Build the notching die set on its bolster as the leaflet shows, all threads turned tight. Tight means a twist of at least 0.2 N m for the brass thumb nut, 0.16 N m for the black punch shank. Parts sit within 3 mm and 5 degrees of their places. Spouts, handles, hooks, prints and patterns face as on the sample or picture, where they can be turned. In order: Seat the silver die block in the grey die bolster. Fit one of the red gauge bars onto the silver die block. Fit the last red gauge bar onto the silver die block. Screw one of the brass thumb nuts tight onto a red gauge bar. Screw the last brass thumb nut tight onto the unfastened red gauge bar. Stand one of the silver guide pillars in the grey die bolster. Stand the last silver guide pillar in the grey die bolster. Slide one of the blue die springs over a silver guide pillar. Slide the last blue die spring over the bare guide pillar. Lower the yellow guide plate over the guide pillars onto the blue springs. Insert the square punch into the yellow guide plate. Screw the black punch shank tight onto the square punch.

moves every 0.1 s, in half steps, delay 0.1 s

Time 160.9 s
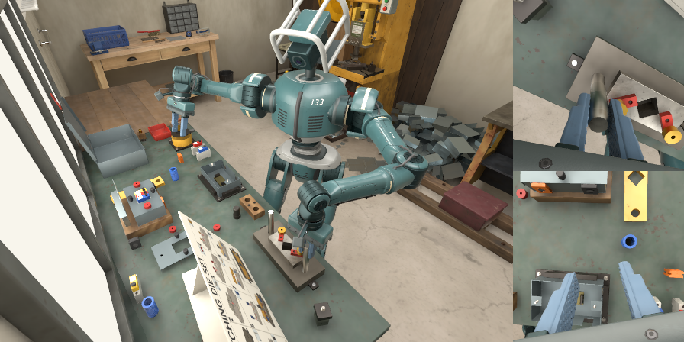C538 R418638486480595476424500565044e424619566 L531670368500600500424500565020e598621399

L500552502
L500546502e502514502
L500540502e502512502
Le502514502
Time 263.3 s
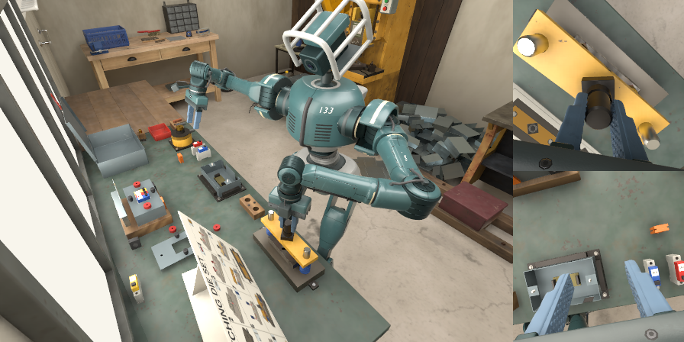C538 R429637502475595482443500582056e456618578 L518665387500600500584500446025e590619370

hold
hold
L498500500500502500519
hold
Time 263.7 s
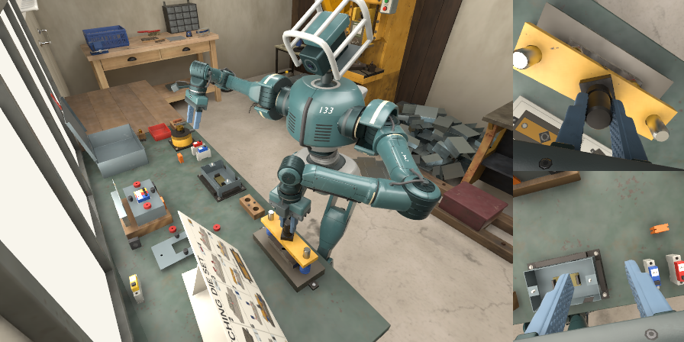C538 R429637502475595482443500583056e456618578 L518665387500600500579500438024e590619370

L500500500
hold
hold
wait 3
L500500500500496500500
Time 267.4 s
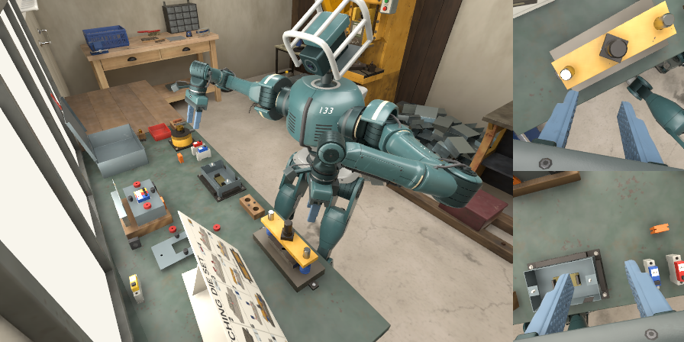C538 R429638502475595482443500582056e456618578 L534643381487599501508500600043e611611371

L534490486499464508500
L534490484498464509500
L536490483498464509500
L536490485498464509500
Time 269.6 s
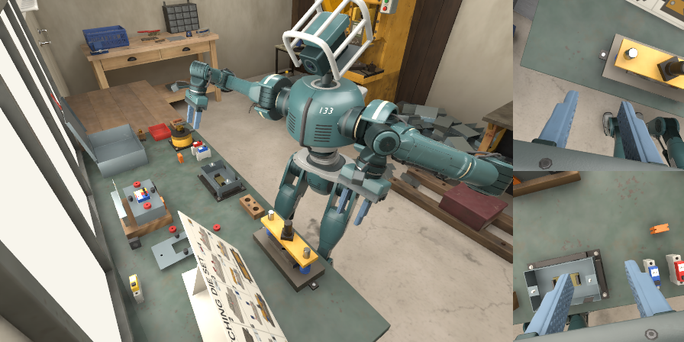C538 R429637502475595482443500582056e456618578 L555638372477595480436500577043e637612382

hold
hold
hold
hold
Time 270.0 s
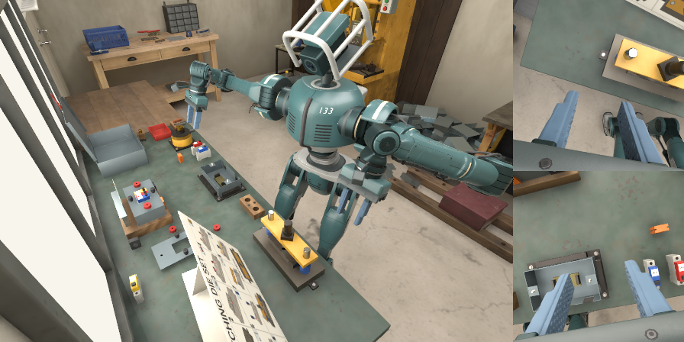C538 R429637502475595482443500582056e456618578 L555638372477595480436500577043e637612382

done
